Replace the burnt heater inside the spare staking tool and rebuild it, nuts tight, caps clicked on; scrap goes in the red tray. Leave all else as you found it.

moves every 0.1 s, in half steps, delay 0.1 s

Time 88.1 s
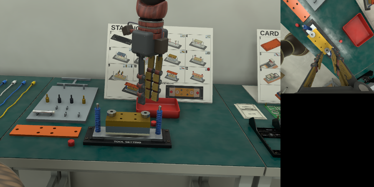C523 R509575429500600501562500579031e469435362

hold
R498496499
hold
hold
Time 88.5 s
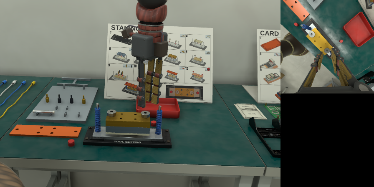C523 R509576429500600500562499579031e469435363

hold
R496496500
hold
hold
hold
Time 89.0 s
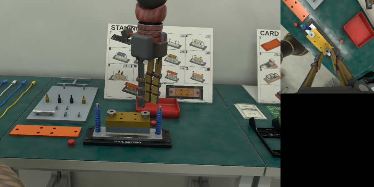C523 R509577429500600500562499579031e469435363

R498516499
R497534498
R497540498
R498530499
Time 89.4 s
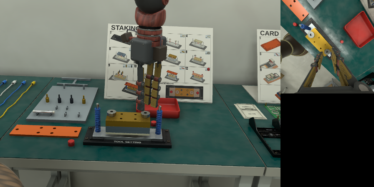C523 R509581429500600500562500579031e470438364

R498516496
R498502496
hold
hold
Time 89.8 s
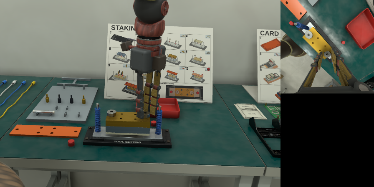C523 R509585429500600500562500579031e471440366

R498498499500500500485
hold
hold
hold
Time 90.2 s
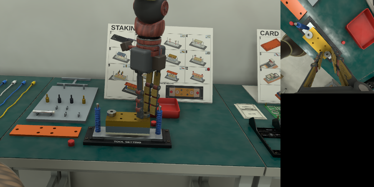C523 R509585429500600500562500579031e471440366

hold
hold
hold
hold
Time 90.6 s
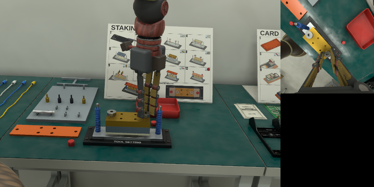C523 R509585429500600500562500579024e471440366

R499496497500494500500
R499496497500454500500
R499496497500412500500
R498496499500392500500
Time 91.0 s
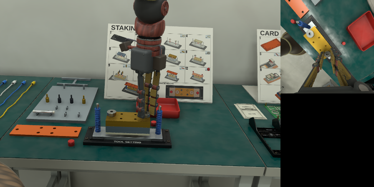C523 R509585429500600500551500586023e471440366

R498496499501388498500
R498496499501388498500
R498496499500388500500
R498496499500388500500
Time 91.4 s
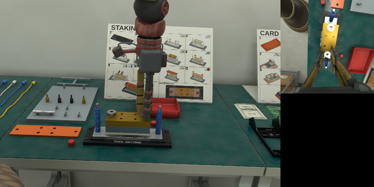C523 R509585429500600500472500596023e471440366

R498496499500396500500
R498496499500434500500
hold
hold
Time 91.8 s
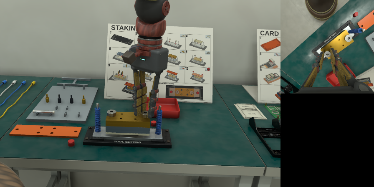C523 R509585429499600500417500556023e471440366

hold
R497496501501500498510
R497496501501500498507
R497496501500500500500
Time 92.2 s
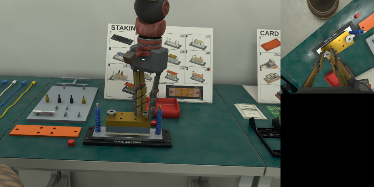C523 R509585429500600500417500555023e471440366

hold
hold
hold
hold
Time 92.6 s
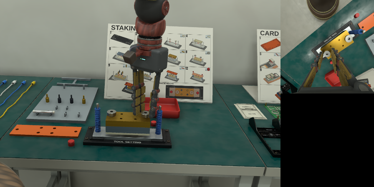C523 R509585429500600500417500555030e471440366

hold
R499496497500520500500
R499498497500554500500
R499498497500578500500
R498496496500586500500
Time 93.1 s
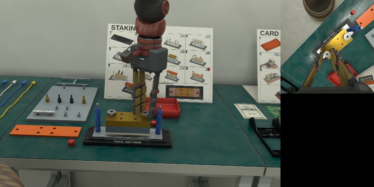C523 R509585429500600500428500569030e471440366

R497496498500588500500
R498496499500588500500
R510496499500568500500
R528496500502534501500
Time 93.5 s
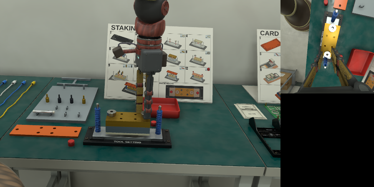C523 R509585429500600500484500599030e471440366

R533496496
R518496489
R481496489
R440496493
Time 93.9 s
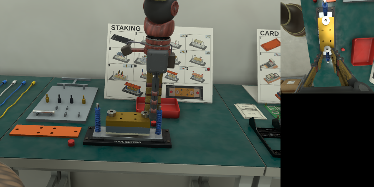C523 R514585428499600500499500600030e474441366

R429496496
R455496502
R507498504
R560498505
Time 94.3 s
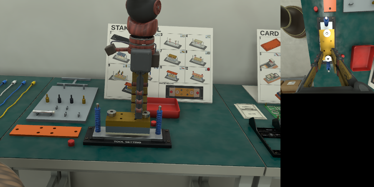C523 R503585428500600501499499600030e468438365

R568498498
R537498492500500500500
R485496489
R436494491
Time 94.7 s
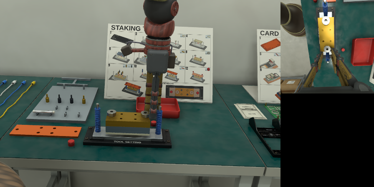C523 R514585428499600500499500600030e474441366

R428494497
R457496503
R509498505
R560498505
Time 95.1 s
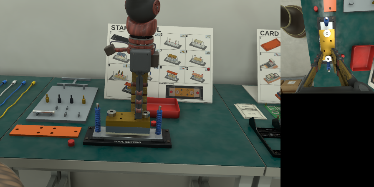C523 R503585428501600501499499600030e468438365

R567498500
R537496492
R485494489
R436494491
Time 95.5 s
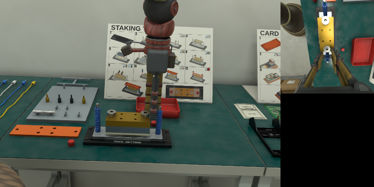C523 R514585429499600500499500600030e474441366

R428496497
R457498503
R509498505
R560496505
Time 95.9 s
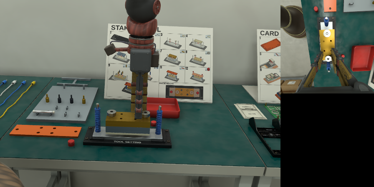C523 R503585428500600501499499600030e468438365

R568496498
R537498492
R485496489
R436496491
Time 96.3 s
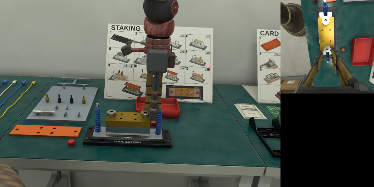C523 R514585429499600500499500600030e474441366

R426496496
R457496503
R509496505
R560496505
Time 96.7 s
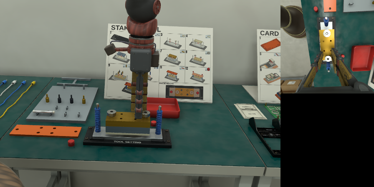C523 R503585428500600500499500600030e468438365

R567498500
R536498491
R485496489
R436494491
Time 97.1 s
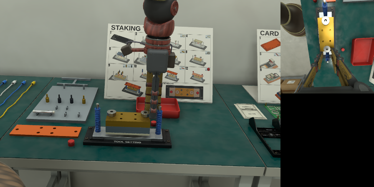C523 R514585429499600500499500600030e474441366

R428494497
R457496503
R488498505
hold
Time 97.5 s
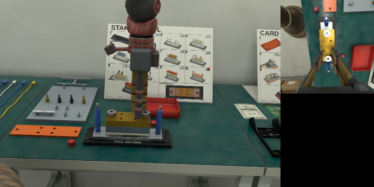C523 R503585428500600501499499600030e468438365

hold
hold
hold
hold
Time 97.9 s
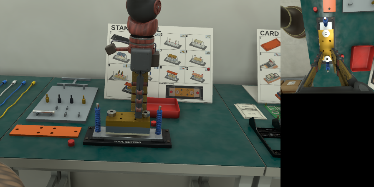C523 R504585429500600500499500600030e469439366

R538496499
R570496499
R558498499
hold
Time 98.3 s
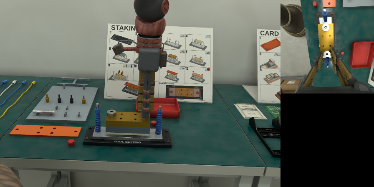C523 R511584429500600500499500600030e472440366

hold
hold
hold
hold
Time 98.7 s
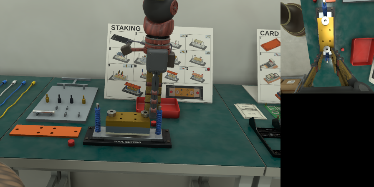C523 R514585429500600500499500600030e474441366

R500498493
R493496489
R459496490
R430496494
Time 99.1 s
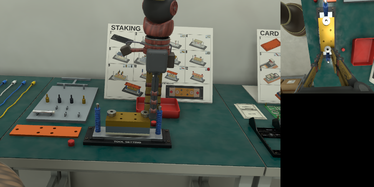C523 R513585428500600500499500600031e473440365

R439496497
R479496504
R535496504
R570498503
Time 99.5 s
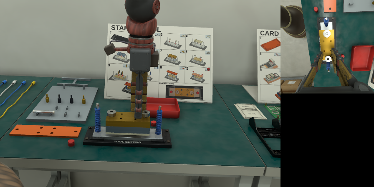C523 R504585428500600500499500600030e468438365

R556498495
R513498489
R460496489
R425494494
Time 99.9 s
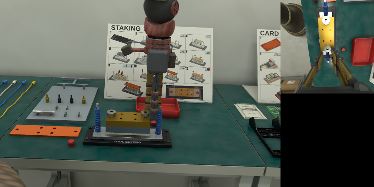C523 R514585428499600500499500600031e474441365

R438494499
R479496504
R535498504
R570498503
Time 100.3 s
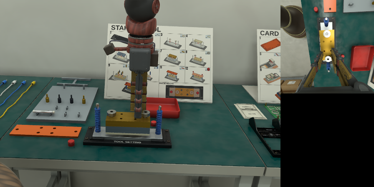C523 R504584428500600501499499600030e468438365

R556498495
R516496488
R459496490
R425494494
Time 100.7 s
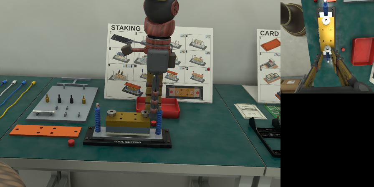C523 R514585428499600500499500600031e474440365

R437496498
R479498504
R536498505
R570498503
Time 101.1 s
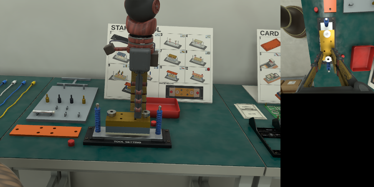C523 R504584428500600500499500600030e469439365

R554498494
R513496489
R459494490
R425494494
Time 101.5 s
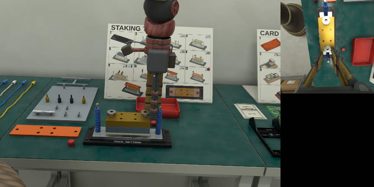C523 R514585428499600500499500600031e474440365

R438496499
R479496504
R535498504
R571498502
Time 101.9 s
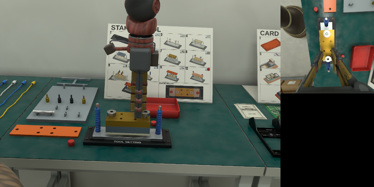C523 R504584428500600500499500600030e468438365

R556498495
R513496489
R458494489
R425494494
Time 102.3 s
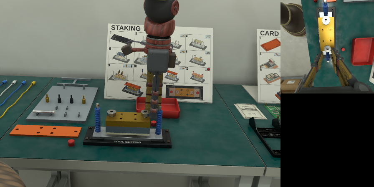C523 R514585428499600500499500600031e473440365

R438496499
R480498502
R536498505
R570498503
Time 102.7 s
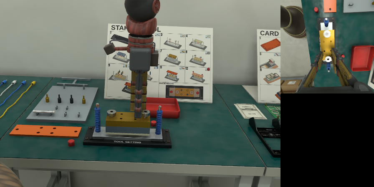C523 R504584428500600500499500600030e468438365

R556498495
R513496489
R458494489
R425494494
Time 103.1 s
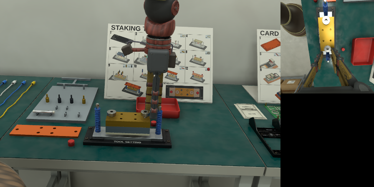C523 R514585428499600500499500600031e474440365

R438496499
R481496505
R535498504
R570498503
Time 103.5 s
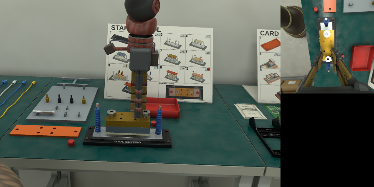C523 R504584428500600500499500600030e468438365

R556498500
hold
hold
hold
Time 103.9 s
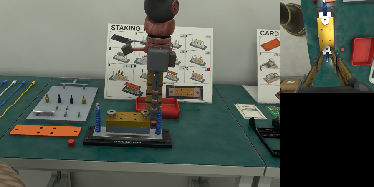C523 R514585429499600500499500600030e474441366

R497496498
hold
R500498496
R499496490
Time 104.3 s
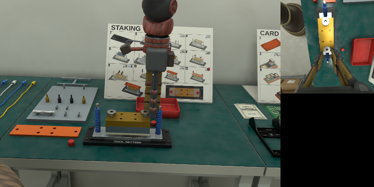C523 R514584429500600500499500600030e474441366

R478494490
R440494493
R430496497
R458496501
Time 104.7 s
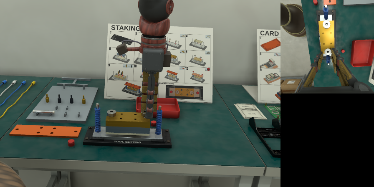C523 R509584428500600501499499600031e471439365

R509496505
R557498505
R567498500
R537496492
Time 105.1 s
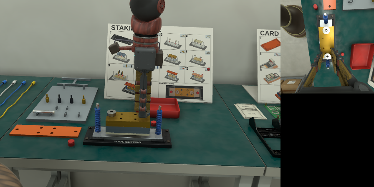C523 R509584429500600500499500600030e471440366

R488494489
R436494491
R426496496
R457498503
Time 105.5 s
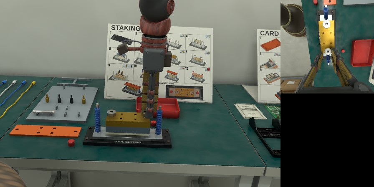C523 R509584428499600501499499600031e471439365

R510498503
R558498504
R566496499
R537496492
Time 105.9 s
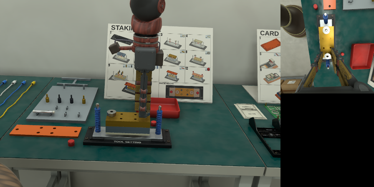C523 R509584429500600500499500600030e471440366

R487494490
R436496491
R426496496
R455498502
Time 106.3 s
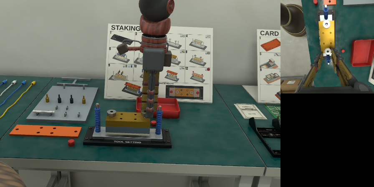C523 R509584428500600501499499600031e471439365

R507498504
R558498504
R568498498
R537498492
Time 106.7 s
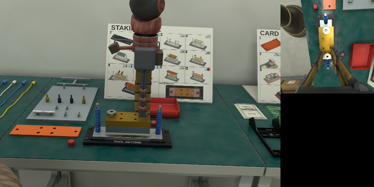C523 R509584429500600500499500600030e471439365

R485494489
R436494491
R428496497
R457496503
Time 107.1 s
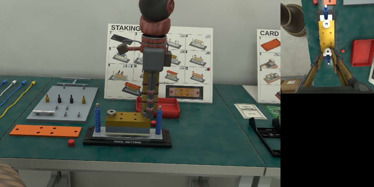C523 R509584428499600501499499600030e471439365

R507498504
R558498504
R567498500
R537496492
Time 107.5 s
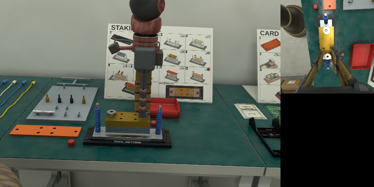C523 R509584429500600500499500600030e471440365

R485496489
R436494491
R426496496
R455496502
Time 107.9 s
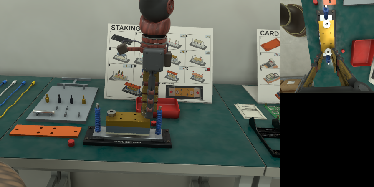C523 R509584428500600501499499600031e471439365

R507498504
R560498505
R568498498
R537496492
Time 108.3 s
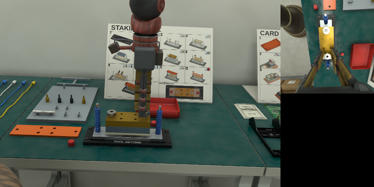C523 R509584429500600500499500600030e471439365

R485494489
R436496491
R428496497
R460498502
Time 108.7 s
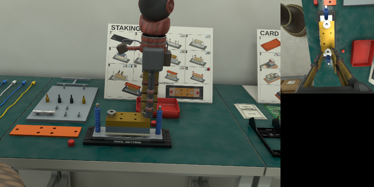C523 R509584428500600501499499600031e470439364

R511498504
R560498505
R566498501
R538496499
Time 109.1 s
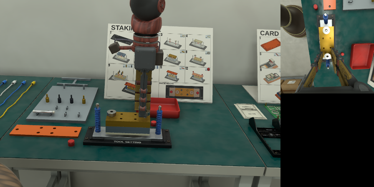C523 R509584429500600500499500600030e471439365

hold
hold
hold
R498498499
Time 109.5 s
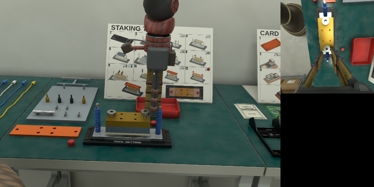C523 R514583429499600500499500600030e473440365

R496498500
R479498497
R463496497
R471496497
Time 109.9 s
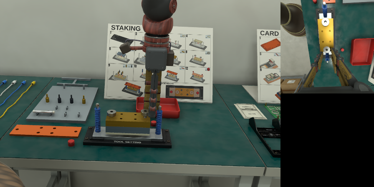C523 R512584429499600500499500600030e473440365

R488494500
hold
hold
R499498497500500500485
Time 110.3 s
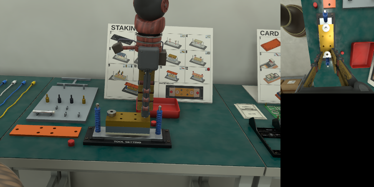C523 R509584429500600500499500600030e471439365

R499496497
hold
hold
hold
